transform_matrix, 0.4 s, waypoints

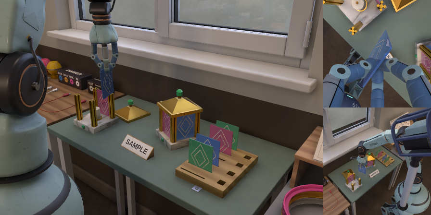R 395 221 249, 0 -1 -100, 38 -92 1, 1, tips 0 -9 147, 7 5 147, -6 4 147. Base. Camera -244 -576 547, 69 60 -41, 65 -76 -1
matrix: 0.924 0.382 0.000 0.395 0.382 -0.924 -0.009 0.221 -0.003 0.008 -1.000 0.249; gripper: 0.001; thumb: 0.000 -0.009 0.147; index: 0.007 0.005 0.147; middle: -0.006 0.004 0.147
base: 0.000 0.000 0.000

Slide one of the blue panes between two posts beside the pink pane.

matrix: 1.000 0.013 0.000 0.406 0.013 -1.000 0.003 0.362 0.000 -0.003 -1.000 0.241; gripper: 0.000; thumb: 0.000 0.003 0.141; index: 0.000 -0.003 0.141; middle: 0.002 -0.004 0.142
